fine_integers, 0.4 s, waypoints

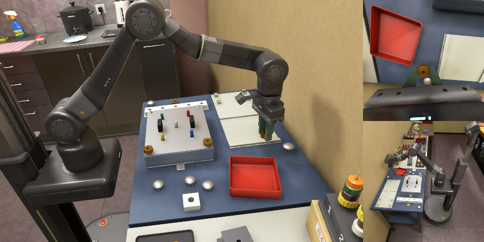R 705 -101 100, 0 0 -100, -17 99 0, 30. Base. Camera 438 -750 608, 0 84 -54, 99 -7 -10
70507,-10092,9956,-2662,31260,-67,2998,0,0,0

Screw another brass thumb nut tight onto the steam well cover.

61810,3582,9981,-10170,29720,-18,71,4,-6,0
